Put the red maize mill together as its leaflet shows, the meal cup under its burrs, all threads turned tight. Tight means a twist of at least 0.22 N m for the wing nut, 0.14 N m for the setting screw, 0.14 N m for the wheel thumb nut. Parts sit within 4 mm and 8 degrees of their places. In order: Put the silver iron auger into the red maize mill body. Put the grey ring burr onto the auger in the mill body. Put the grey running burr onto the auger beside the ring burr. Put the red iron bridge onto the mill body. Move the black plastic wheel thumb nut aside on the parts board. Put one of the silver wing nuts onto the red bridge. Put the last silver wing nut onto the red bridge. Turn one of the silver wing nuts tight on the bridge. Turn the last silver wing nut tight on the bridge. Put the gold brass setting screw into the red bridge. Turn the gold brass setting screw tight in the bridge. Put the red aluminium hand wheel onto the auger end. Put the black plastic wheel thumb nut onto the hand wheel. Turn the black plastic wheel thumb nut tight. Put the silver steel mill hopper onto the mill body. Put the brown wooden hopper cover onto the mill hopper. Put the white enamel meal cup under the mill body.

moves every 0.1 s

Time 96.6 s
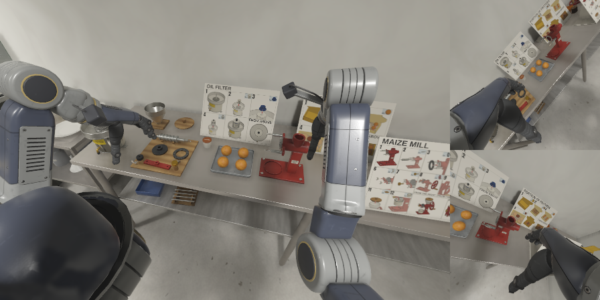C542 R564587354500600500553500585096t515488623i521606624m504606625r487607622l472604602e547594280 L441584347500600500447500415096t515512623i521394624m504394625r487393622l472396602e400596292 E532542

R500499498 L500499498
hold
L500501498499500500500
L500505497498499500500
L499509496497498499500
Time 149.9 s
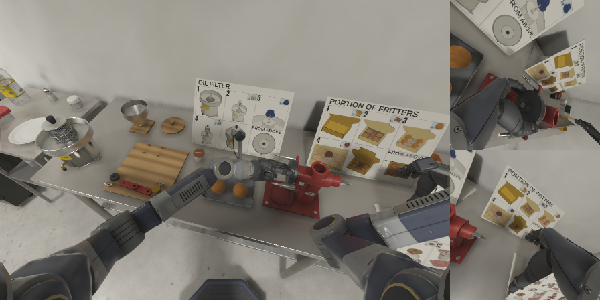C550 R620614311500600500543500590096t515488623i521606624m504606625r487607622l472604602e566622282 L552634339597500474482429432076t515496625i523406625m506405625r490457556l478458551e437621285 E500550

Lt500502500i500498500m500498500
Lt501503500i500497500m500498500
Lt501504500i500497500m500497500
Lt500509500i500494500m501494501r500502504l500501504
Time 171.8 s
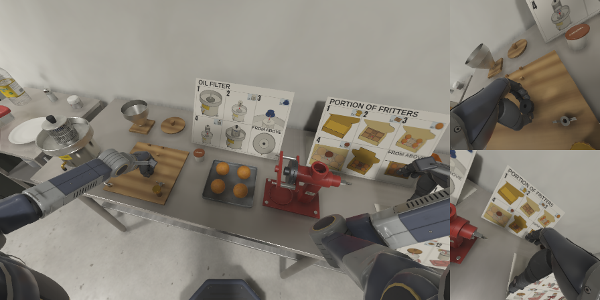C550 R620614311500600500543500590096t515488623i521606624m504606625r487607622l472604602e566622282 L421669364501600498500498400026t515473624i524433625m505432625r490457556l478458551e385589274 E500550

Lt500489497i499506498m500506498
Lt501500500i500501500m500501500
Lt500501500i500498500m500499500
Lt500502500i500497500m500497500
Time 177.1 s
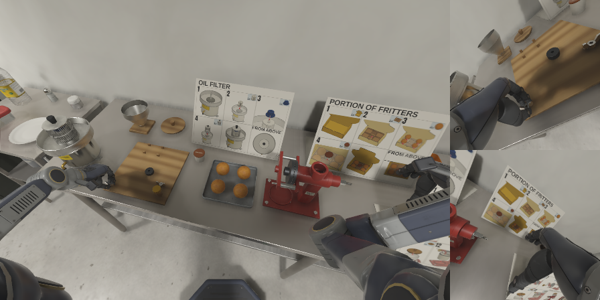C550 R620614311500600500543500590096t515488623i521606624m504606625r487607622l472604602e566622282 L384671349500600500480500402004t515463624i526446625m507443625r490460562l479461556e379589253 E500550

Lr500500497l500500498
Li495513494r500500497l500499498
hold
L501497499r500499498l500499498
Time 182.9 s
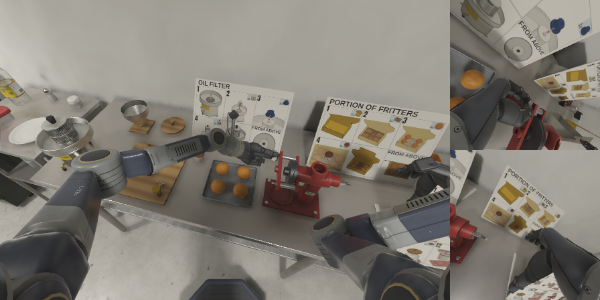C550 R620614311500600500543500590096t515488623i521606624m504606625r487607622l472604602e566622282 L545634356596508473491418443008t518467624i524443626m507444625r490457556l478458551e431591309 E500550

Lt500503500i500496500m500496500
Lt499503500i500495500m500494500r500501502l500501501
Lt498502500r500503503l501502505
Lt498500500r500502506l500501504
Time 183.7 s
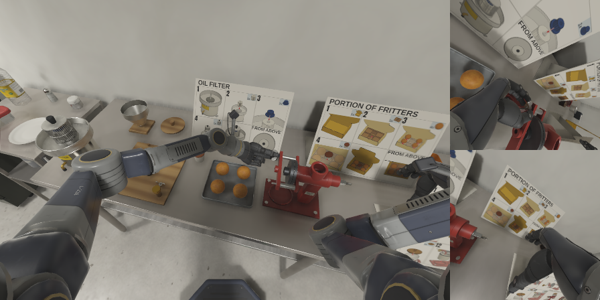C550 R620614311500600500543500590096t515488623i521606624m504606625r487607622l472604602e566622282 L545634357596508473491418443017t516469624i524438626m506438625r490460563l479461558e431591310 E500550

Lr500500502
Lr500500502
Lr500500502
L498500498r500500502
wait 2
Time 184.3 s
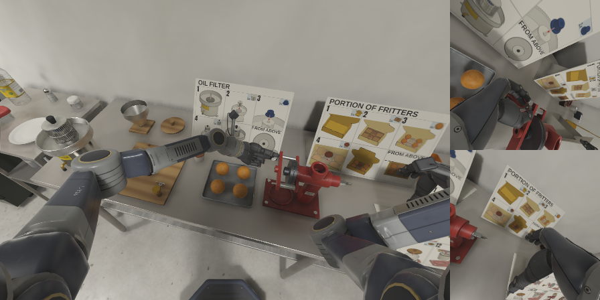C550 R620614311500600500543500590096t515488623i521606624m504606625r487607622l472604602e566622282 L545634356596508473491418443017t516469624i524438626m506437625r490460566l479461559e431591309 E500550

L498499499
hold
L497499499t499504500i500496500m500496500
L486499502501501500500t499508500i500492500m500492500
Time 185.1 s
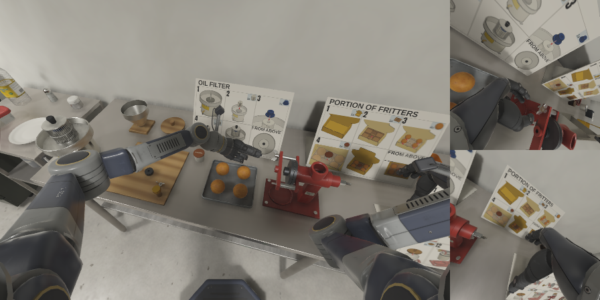C550 R620614311500600500543500590096t515488623i521606624m504606625r487607622l472604602e566622282 L527635359592519466492425434032t515477624i524430626m506430625r490460566l479461559e422590307 E500550

L458502500513510509500e477492493
L458503498513510509500e477491493
L458503496514511509500e477493491
L459504496514511509500e478494489
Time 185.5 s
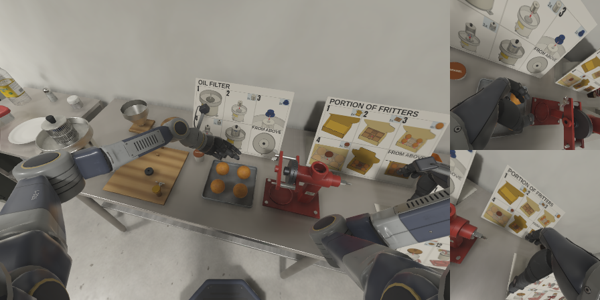C550 R620614311500600500543500590096t515488623i521606624m504606625r487607622l472604602e566622282 L511637359584537459490437423032t515477624i524430626m506430625r490460566l479461559e411586303 E500550

L459505496513510509500
L459504496513510509500
L459505495513510509500
L459505495513510509500e481494486
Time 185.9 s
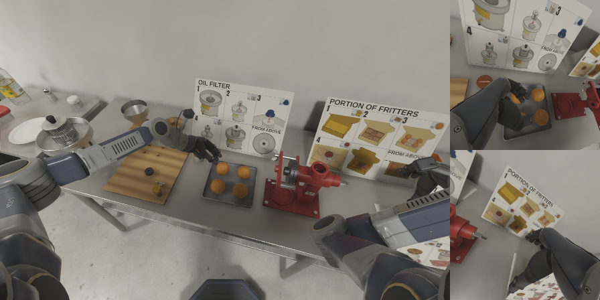C550 R620614311500600500543500590096t515488623i521606624m504606625r487607622l472604602e566622282 L490641357569558457485454412032t515477624i524430626m506430625r490460566l479461559e401584297 E500550

L459505494513510509500e481493485
L460505494514510509500e482495484
L459506494514510509500e483497483
L459506494513510509500
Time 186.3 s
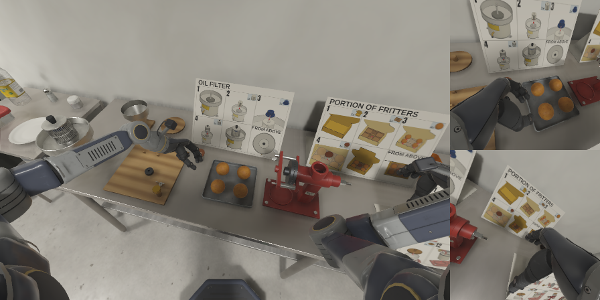C550 R620614311500600500543500590096t515488623i521606624m504606625r487607622l472604602e566622282 L471644355554575462476471407032t515477624i524430626m506430625r490460566l479461559e392582289 E500550

L460506494513510510500
L461506493513510510500
L461507492513510509500e486500478
L461509491513510509500e487502476
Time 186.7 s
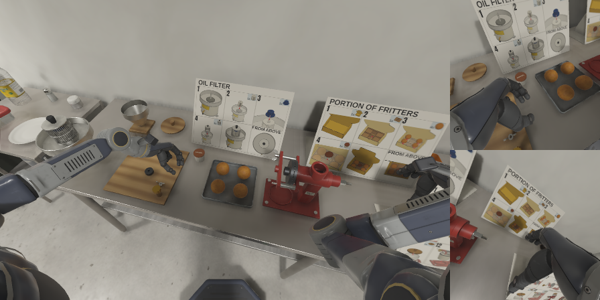C550 R620614311500600500543500590096t515488623i521606624m504606625r487607622l472604602e566622282 L455647353539587470467484407032t515477624i524430626m506430625r490460566l479461559e386582279 E500550

L461511491513510509500e489506475
L464515491513510509500e492509475
L468518491512510508500e495511477
L478518493510508507500
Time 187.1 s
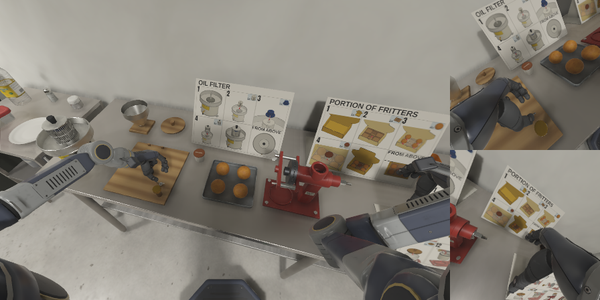C550 R620614311500600500543500590096t515488623i521606624m504606625r487607622l472604602e566622282 L438655350522596485453497412032t515477624i524430626m506430625r490460566l479461559e382585268 E500550

L488517495508505505500
L496510497504503503500
hold
hold
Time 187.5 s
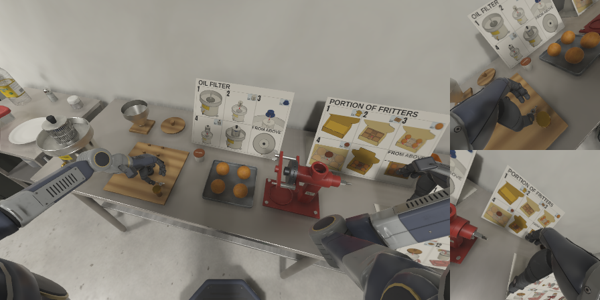C550 R620614311500600500543500590096t515488623i521606624m504606625r487607622l472604602e566622282 L435659350518598490450500414032t515477624i524430626m506430625r490460566l479461559e382588265 E500550

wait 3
L501499500
hold
L501499499
hold
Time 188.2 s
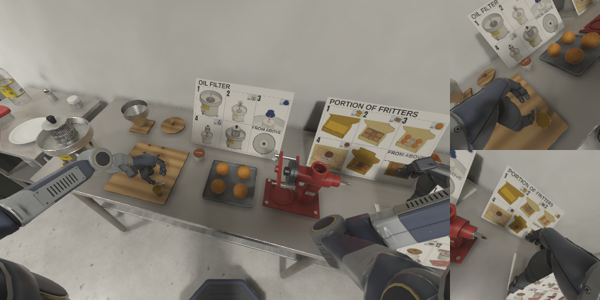C550 R620614311500600500543500590096t515488623i521606624m504606625r487607622l472604602e566622282 L436659350518598489450500414032t515477624i524430626m506430625r490460566l479461559e382588265 E500550

hold
L500512499
L500524499
L501526499
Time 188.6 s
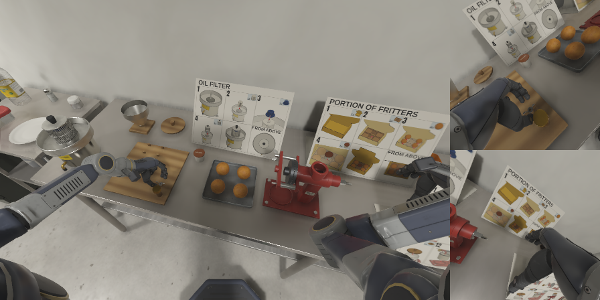C550 R620614311500600500543500590096t515488623i521606624m504606625r487607622l472604602e566622282 L436666350518598489450500414032t515477624i524430626m506430625r490460566l479461559e383592265 E500550

L500521499e506511503
L500512499
hold
hold
Lt500495500i500505500m500503501
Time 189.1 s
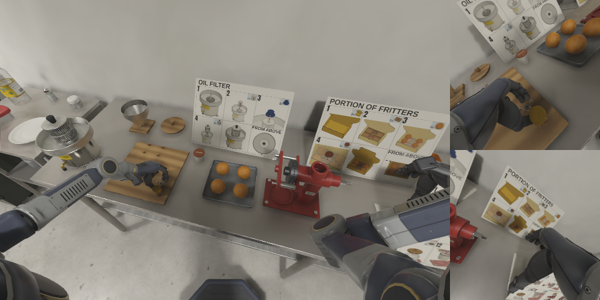C550 R620614311500600500543500590096t515488623i521606624m504606625r487607622l472604602e566622282 L436670350518598489450500414032t515477624i524430626m506430625r490460566l479461559e385594266 E500550

Lt500494500i500506500m500504500
Lt500494500i500506500m500505500
Lt500495500i500506500m500505500
Lt500496500i500506500m500505500
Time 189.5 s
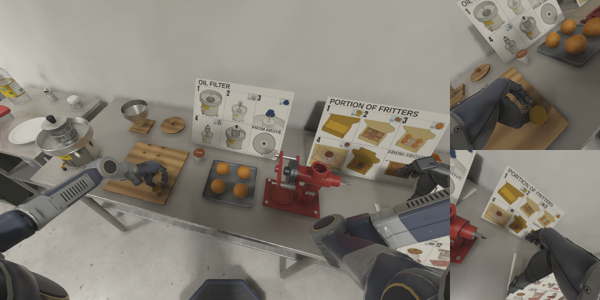C550 R620614311500600500543500590096t515488623i521606624m504606625r487607622l472604602e566622282 L436670350518598489450500414019t515470624i524437626m506435625r490460566l479461559e385594266 E500550

Lt500496500i500507500m500505500
Lt500496500i500507500m500505500
Lt500496500i500507499m500505500
Lt500495500m500505500
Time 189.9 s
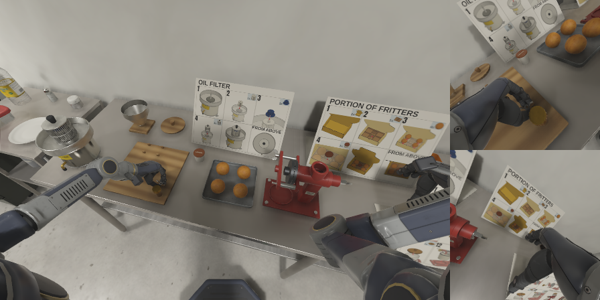C550 R620614311500600500543500590096t515488623i521606624m504606625r487607622l472604602e566622282 L436670350518598489450500414008t515466625i525445626m506441625r490460566l479461559e385594266 E500550

Lt500500499i499501499m500505500
Lt501493498i498504499m500502499
Lt502482494i497509497m500506496r500500498l500499498
Lt503472489i497514495m499510494r500500497l501500497
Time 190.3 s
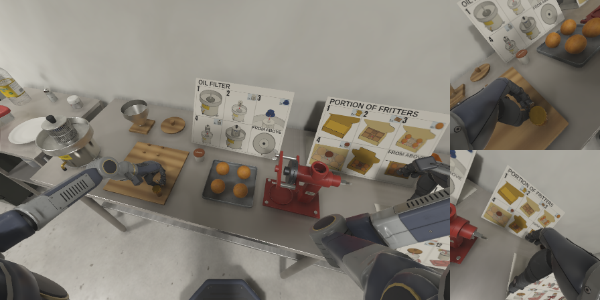C550 R620614311500600500543500590096t515488623i521606624m504606625r487607622l472604602e566622282 L436670350518598489450500414006t515465624i524446626m506443625r490460565l479461559e385594266 E500550

Lt504471487i497515493m499512493r500500497l501500497
Li496516493m499514493r500500497l501500497
Lt505473489r500500497
Lt505477491i495513495m499513494r500500497l500500498
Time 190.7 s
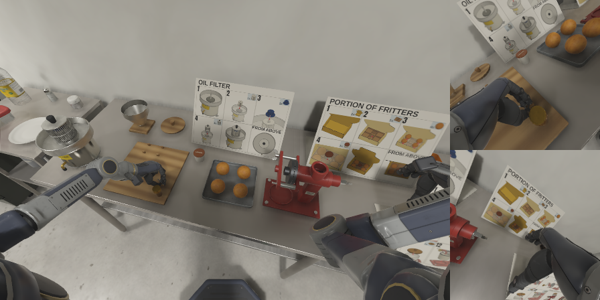C550 R620614311500600500543500590096t515488623i521606624m504606625r487607622l472604602e566622282 L436670350518598489450500414003t513463624i525447626m506442625r490460561l479461555e385594266 E500550

Lt505482494i497511496m499511495r500500497l500500498
Lt505482493l500499498
L500498499t505481493r500499498l500499498
L500487499499499499500i496511495
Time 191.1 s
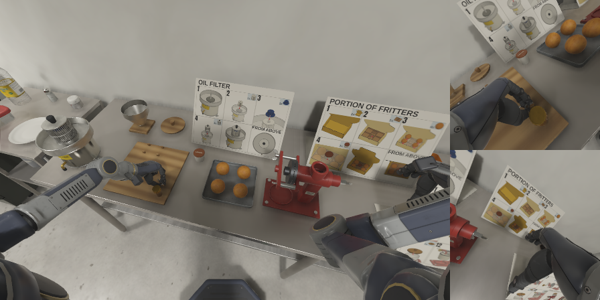C550 R620614311500600500543500590096t515488623i521606624m504606625r487607622l472604602e566622282 L436670350518598489450500414004t514463624i525447626m506443625r490460558l479460552e385594265 E500550

L502475500498498499500
L507470501494494497500t505481493r499499499l500499499e494480509
L514471501489491494500e496478515
L520476501487489493500
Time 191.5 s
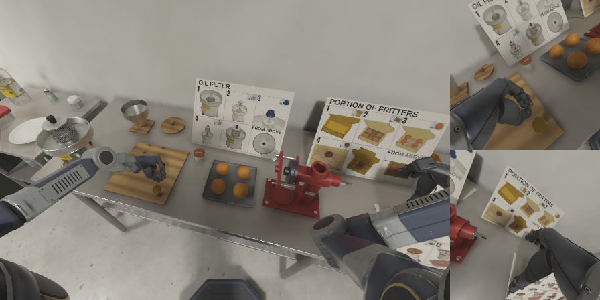C550 R620614311500600500543500590096t515488623i521606624m504606625r487607622l472604602e566622282 L439658350524595482457494410004t514463624i524446626m506443625r490459557l478459551e382587269 E500550

L525481501487489493500i497512495r500499499l500499500
L528484500487489493500
L530486499487489493500t504480492i497513494r500499499
L530488497487488493500e507491519
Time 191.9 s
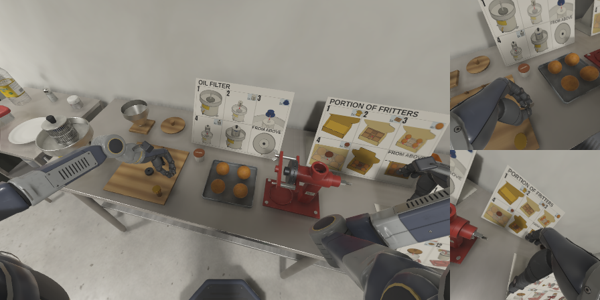C550 R620614311500600500543500590096t515488623i521606624m504606625r487607622l472604602e566622282 L451651350538587469471479407004t514463624i525446626m506443625r490458556l478458551e384582276 E500550

L530489496487488493500e507491518
L530490496487489493500
L530491495487489493500
L531491494487489493500
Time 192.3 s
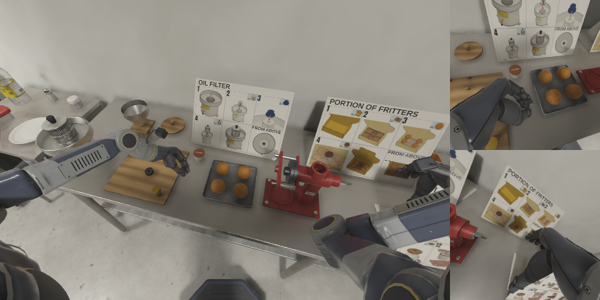C550 R620614311500600500543500590096t515488623i521606624m504606625r487607622l472604602e566622282 L465646348553575460485462409004t514464624i526447625m506443625r490457556l478458551e387580283 E500550

L531491493487489493500e508497513
L530492492487488493500t506479492i495511495m500511494e508496513
L530492491487488493500
L530492491487489493500
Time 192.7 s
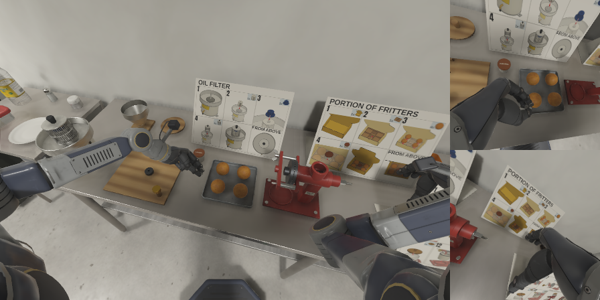C550 R620614311500600500543500590096t515488623i521606624m504606625r487607622l472604602e566622282 L479642345567561457495446416004t515464624i524446625m507443625r490457556l478458551e390578288 E500550

L530492490487489493500
L529493490487489493500i497514495
L530493490487489493500t504478492e509500510
L530494489487488493500t504478491
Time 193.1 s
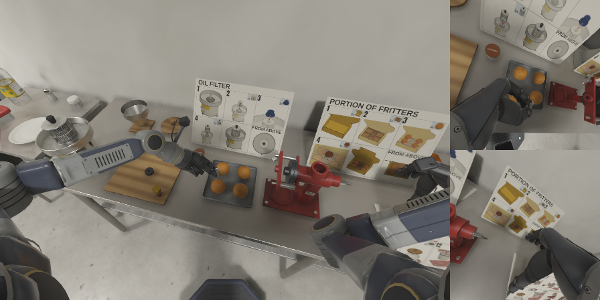C550 R620614311500600500543500590096t515488623i521606624m504606625r487607622l472604602e566622282 L493639341580544459502430429004t515464624i524446626m507443625r490457556l478458551e394579292 E500550

L530494489487488494500t504477491i496514494m499512494
L531494489487489493500
L531495489487489493500m498513493
L530496489487488493500t505476490i496514494e512503510
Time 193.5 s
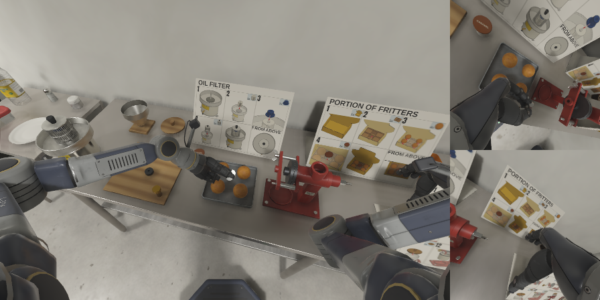C550 R620614311500600500543500590096t515488623i521606624m504606625r487607622l472604602e566622282 L507636337590528467505417445004t514464624i524446626m506443625r490457556l478458551e399581296 E500550

L531496489487489493500e513501511
L531497489487489493500t506475489i497515493
L531498489487488493500i497516493
L530498489488489494500t505475489
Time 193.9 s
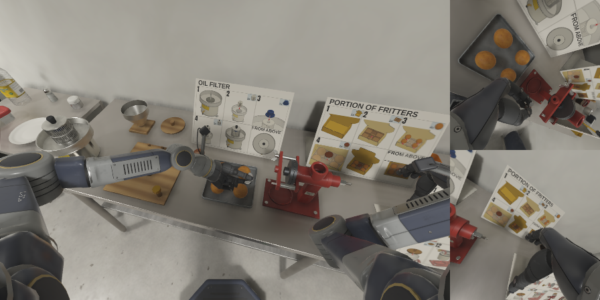C550 R620614311500600500543500590096t515488623i521606624m504606625r487607622l472604602e566622282 L521634333597512479504407464004t515463624i524445626m505444625r490457556l478458551e405582301 E500550

L529499490488490494500t504475489i496517492m501513493
L523499492490491495500t504474489i497519492
L516499494493494496500e511498508
L508499496497497498500i501519492e506498505
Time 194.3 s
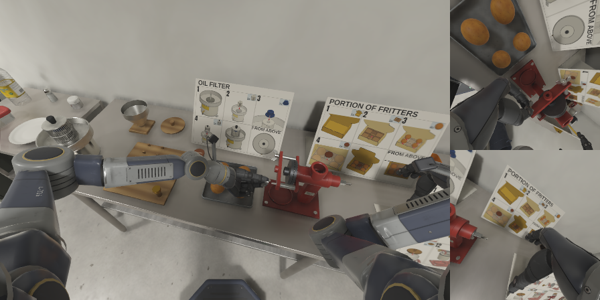C550 R620614311500600500543500590096t515488623i521606624m504606625r487607622l472604602e566622282 L531634330599504490501403477006t517464624i518443626m507444625r490457556l478458551e411582305 E500550

Lt500472488i502520491m499511494
Lt497472488i499518492
Lt500472488i494514494
hold
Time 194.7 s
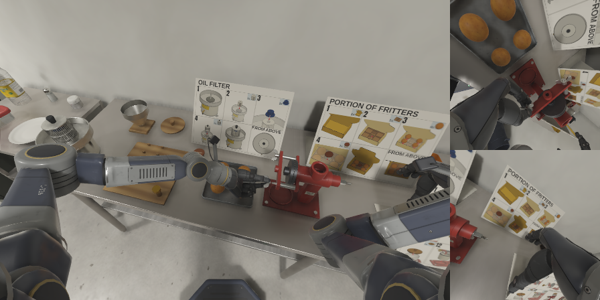C550 R620614311500600500543500590096t515488623i521606624m504606625r487607622l472604602e566622282 L532633330600502491501402479004t513464624i523446626m507443625r490457556l478458551e412582305 E500550

hold
L499500499t505473489m498514493
hold
Lt505477491i497513495m499512494
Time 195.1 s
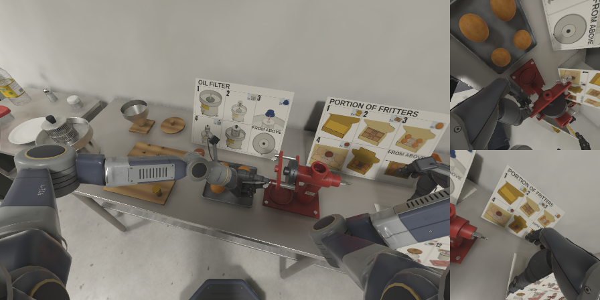C550 R620614311500600500543500590096t515488623i521606624m504606625r487607622l472604602e566622282 L532634330600503491501402479004t513463624i524446626m506443625r490457556l478458551e411582305 E500550

hold
hold
L500500500500504501500
L501500500500508502500
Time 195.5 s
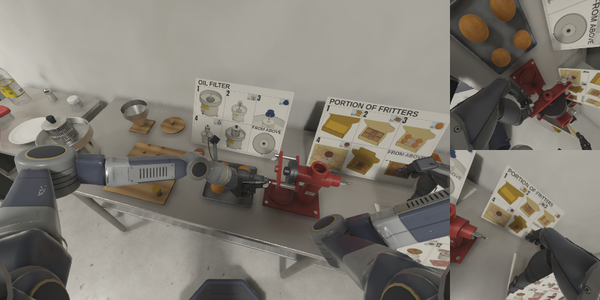C550 R620614311500600500543500590096t515488623i521606624m504606625r487607622l472604602e566622282 L532634330599503489501402479004t514464624i525447626m507443625r490457556l478458551e412583305 E500550

L504499499500508502500t503481493i496511495m499510495
L507499498501505501500
L509499497t504481493
L510499496501501500500
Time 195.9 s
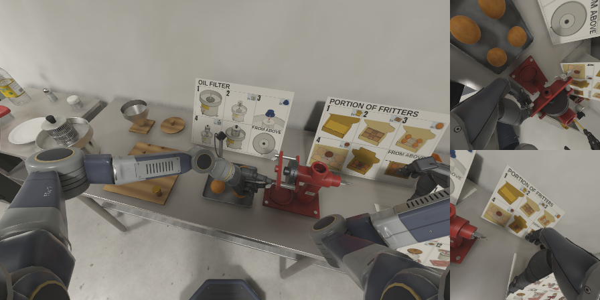C550 R620614311500600500543500590096t515488623i521606624m504606625r487607622l472604602e566622282 L535634329598505481501402478004t514464624i525446626m507443625r490457556l478458551e415585306 E500550

L507500497507500498500
L502500499514500496500e498497500
L500499499518500496500t503479492
L500499500518500496500t502478491i496513494m499510495
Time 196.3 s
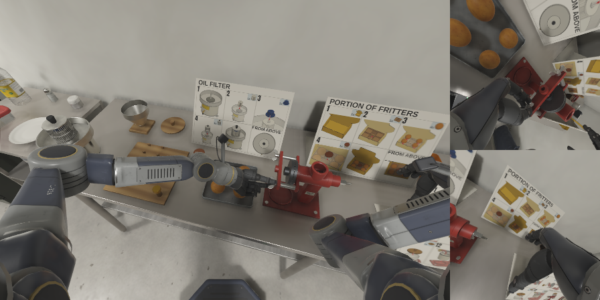C550 R620614311500600500543500590096t515488623i521606624m504606625r487607622l472604602e566622282 L537634329598504481497408462004t516464624i524446626m507444625r490457556l478458551e415583307 E500550

L500499499517500495500e498500499
L500499499515500495500i497513495
L500499499509500497500t503476490i497515494m499511495e497513493
Lt503473488i496516493m499512494e499508496
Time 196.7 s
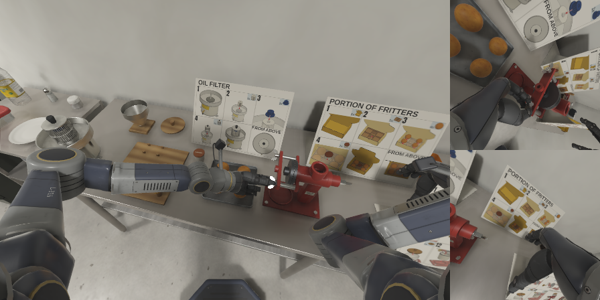C550 R620614311500600500543500590096t515488623i521606624m504606625r487607622l472604602e566622282 L537634329598502481491418444004t515464624i525446626m506444625r490457556l478458551e414586305 E500550

Le501501500
Le501499501
Le501499501
Le501499501
Lt502482493i497510496m500508496e501499501
Lt500496499i499502499m500502499e501499501
Lt500501500i500499500m500499500e501499501
Lt500502500i500498500m500498500e501499501
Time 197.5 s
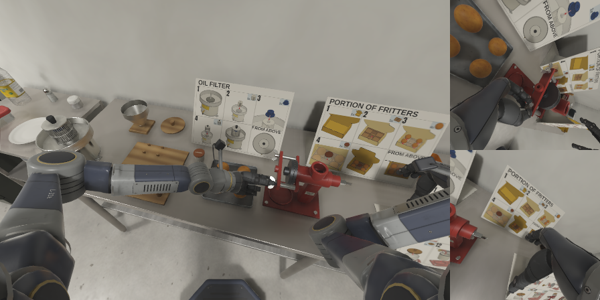C550 R620614311500600500543500590096t515488623i521606624m504606625r487607622l472604602e566622282 L537634329598502482491418443007t515466624i525445626m506442625r490457556l478458551e413586305 E500550

Lt500503500i500497500m500497500e500498501
Lt500504500i500494500m500495500r500500501l500500501e501499501
Li499493500m500494500r500500503l501502503e501499501
Lt501501500i499495500r500501503l501503504e501499501
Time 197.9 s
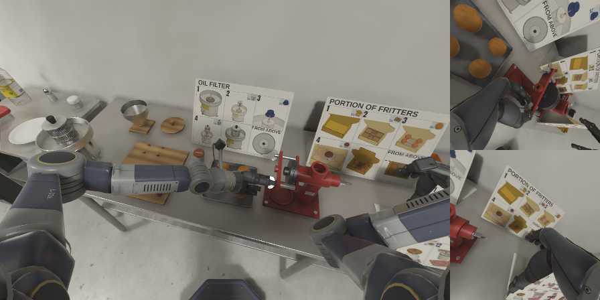C550 R620614311500600500543500590096t515488623i521606624m504606625r487607622l472604602e566622282 L537634329598502482491418443017t514470624i524438626m506436625r490458558l478459553e413586305 E500550

Li499498500m500500501r500502506l500501504e501499501
Ll500501503e501499501
Lm500502500r500500504e501499501
Lr500500502l501500502e501498501
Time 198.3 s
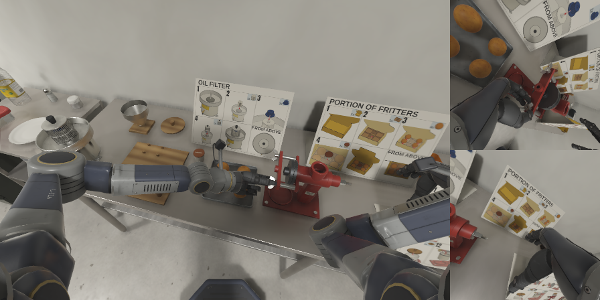C550 R620614311500600500543500590096t515488623i521606624m504606625r487607622l472604602e566622282 L537634329598502482491418443017t515469624i523437626m506437625r490459564l478461557e413587305 E500550

Lr500500502e501498501
Ll500500502e502498502
Lr500500502e501499501
L496499500
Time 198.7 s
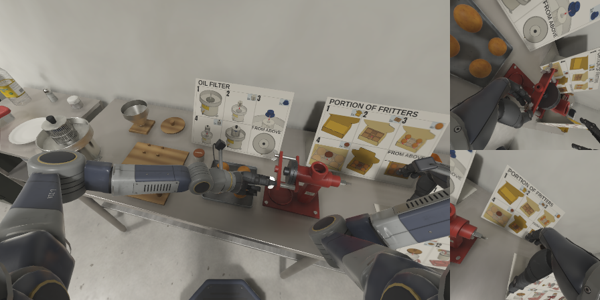C550 R620614311500600500543500590096t515488623i521606624m504606625r487607622l472604602e566622282 L537634329598502482491418444017t515469624i523437626m506438625r490459566l478461559e413587305 E500550

L484499504499499502500e491487500
L477499513498497504500e487489497
L482498526495495508500e497484504
L492498536491493512500e513476515
